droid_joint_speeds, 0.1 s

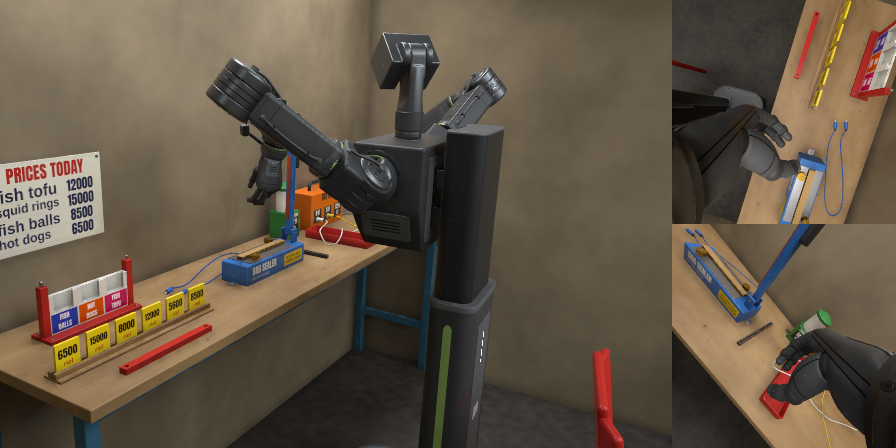R joints 28 134 -59 130 136 -15 -32, 319 -446 211, 0 0 -100, 98 18 0, 27, tips 12 20 105, 20 59 105, 5 59 105, -8 34 56, -18 33 50. L joints 139 39 -118 134 103 -69 -128, 413 106 302, 71 -34 -61, 45 -45 77, 26, tips 12 -20 105, 20 -59 105, 5 -58 105, -9 -34 56, -18 -33 50. Torso joints 682. Base. Camera -439 1341 627, 43 -86 -26, -89 -45 4

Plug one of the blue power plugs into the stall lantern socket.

[0.02, -0.01, -0.02, -0.01, 0.00, -0.01, -0.01, 0.67, 0.000, 0.000, 0.000, 0.000, 0.000, 0.000, 0.000, 0.000, 0.000, 0.000, 0.000, 0.000, 0.000, 0.000, 0.000, 0.00, -0.01, 0.01, 0.00, 0.01, 0.00, 0.01, 0.67, 0.000, 0.000, 0.000, 0.000, 0.000, 0.000, 0.000, 0.000, 0.000, 0.000, 0.000, 0.000, 0.000, 0.000, 0.000, 0.000, -0.034, 0.226, 0.08]
